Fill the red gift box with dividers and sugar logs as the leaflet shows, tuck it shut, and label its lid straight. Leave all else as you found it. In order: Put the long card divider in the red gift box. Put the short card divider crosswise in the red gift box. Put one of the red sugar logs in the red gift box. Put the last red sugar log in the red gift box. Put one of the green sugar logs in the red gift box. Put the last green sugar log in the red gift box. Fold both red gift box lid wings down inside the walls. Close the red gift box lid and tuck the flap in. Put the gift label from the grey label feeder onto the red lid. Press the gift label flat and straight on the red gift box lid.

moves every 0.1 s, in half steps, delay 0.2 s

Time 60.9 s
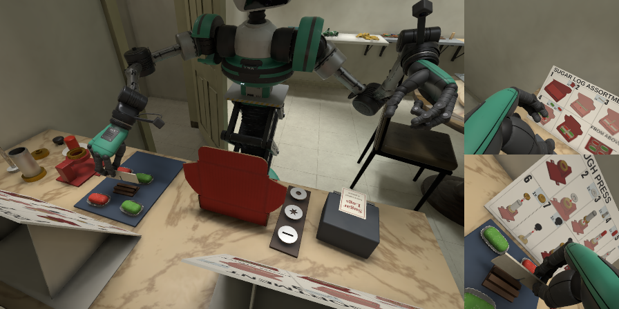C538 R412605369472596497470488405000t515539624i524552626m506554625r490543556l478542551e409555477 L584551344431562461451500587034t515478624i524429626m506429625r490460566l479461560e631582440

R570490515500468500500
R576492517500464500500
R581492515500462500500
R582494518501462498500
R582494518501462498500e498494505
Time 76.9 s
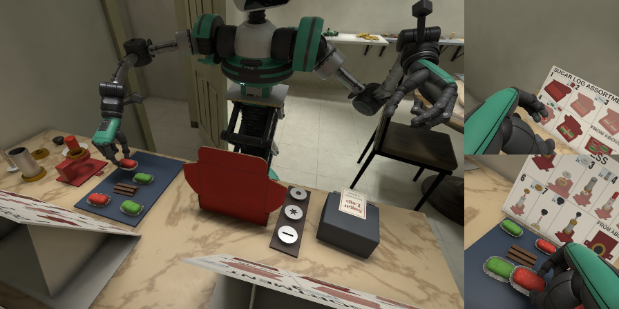C538 R415608386514599492471497404012t515528624i515565626m507544566r490542558l478541553e402552497 L584551344431562461451500587034t515478624i524429626m506429625r490460566l479461560e631582440

R610482480498500514500t501509498i501490497m500500498r500501499l500500499
R610482480496500514500t501510497i501489497r500501498
R610484480496498514500t501511497i502488497m500501498l500501498
R609486477498498514500t501512497r500501498
R610486476498498514500m500500499e539502419
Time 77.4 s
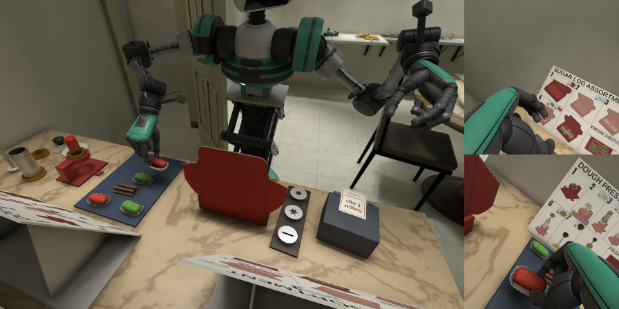C538 R444603381502599489472490404012t515528624i515565626m507545564r490543557l478541552e406553483 L584551344431562461451500587034t515478624i524429626m506429625r490460566l479461560e631582440

R608490470496498514500t501508498i501491497e550500415
R605494467496498514500t501507499i501492498e559502415
R603498462496500514500t500506499i500493498m500500501r500499501l501500501e570504413
R603500457496500514500t500505499i500494499m500500502r500499502l501499502e578502415
R602500454496498514500t500506498i501493498r500499502e587502421
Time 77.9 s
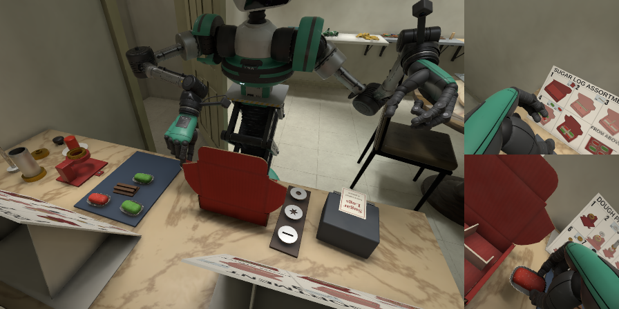C538 R472601372489598486475484405012t515528625i515565626m507545563r490543556l478542551e420554461 L584551344432562461451500587034t515478624i524429626m506429625r490460566l479461560e631582440

R601502452496498514500m500500502e594502429
R600502449495498515500t500507498i501492498e604500436
R598504450495498515500t501509498i501491498m499500500e612500443
R595502451496498514500t501510498i502490497m500500498r500501499l500501499e610500456
R587502454495498511500t501511498i502489497r500501498e608498466
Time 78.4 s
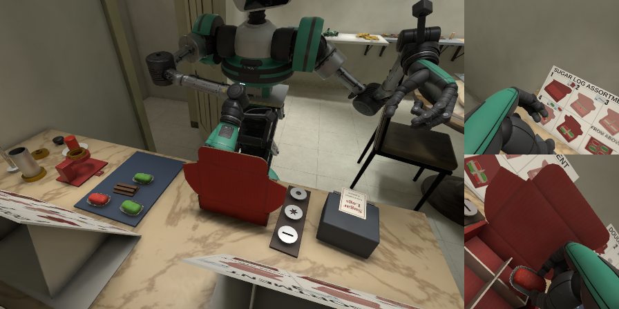C538 R498602359477596483478478405012t515528624i515565626m507545566r490542558l478541553e446554443 L584551344432562461451500587034t515478624i524429626m506429625r490460566l479461560e631582440

R566502466496500509500t501512497i502487496l500501499
R541502477498500505500m500500499l500500499
R518502489
R504500495497498501500t501509498i501491498
Rt500505499i500494499m500500501
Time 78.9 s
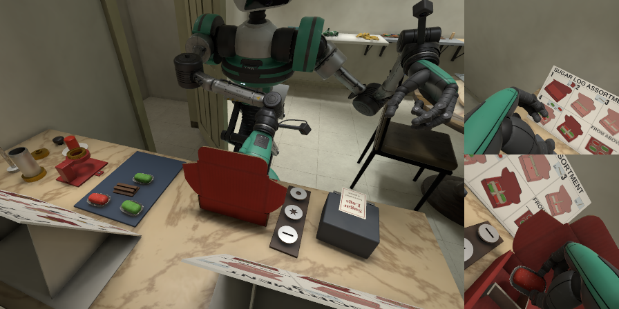C538 R513603351470594482480475405012t515528624i515565626m507545563r490543557l478542551e466554438 L584551344431562461451500587034t515478624i524429626m506429625r490460566l479461560e631582440

Rm500500502r500499501l501499501
Rm500500503r500499502l501499502
R497508497500502500500i501494498
R497520492
R498530490
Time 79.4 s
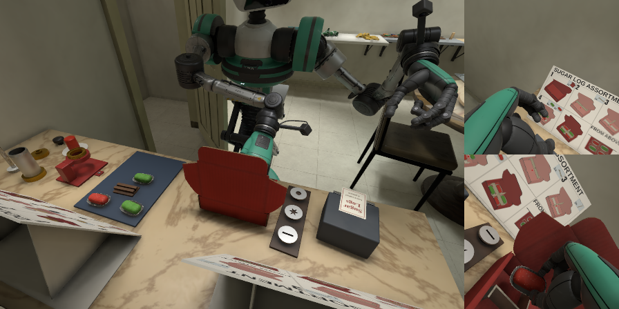C538 R513603351470593481481474405012t515528624i515565626m507544566r490542558l479541553e466555438 L584551344431561461451500587034t515478624i524429626m506429625r490460566l479461560e631582440

R500536491e515532505
R500538496500502500500e513534506
R498538499
R500530500r500500501l500500501
R500520500m500500501
